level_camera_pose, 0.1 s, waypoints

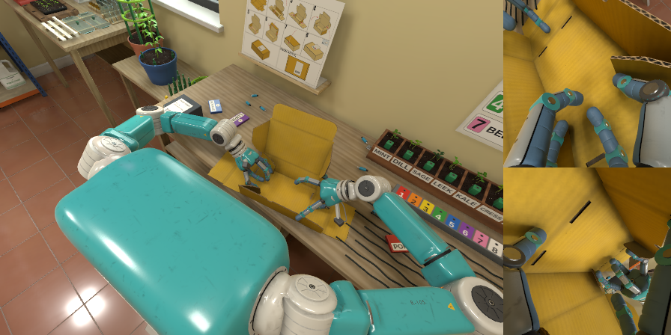R 196 675 419, -61 71 35, -62 -71 35, 103, tips 0 -64 122, 100 0 105, 0 53 123, -93 0 110. L 60 702 495, 64 68 -36, -49 -1 -87, 76, tips 0 46 123, 15 0 123, 0 -44 127, -9 0 121. Base. Camera 733, 2 79 61, 100 -3 0
R549669355439571535438429535103t500500500i500500500m500500500r500500500 L515675374564568464451499413076t500500500i500500500m500500500r500500500 B500500500

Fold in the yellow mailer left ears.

R549670354439571535438430535124t500480492r501500501 L503675381564568464451499413076t500498500i501500500m500499500
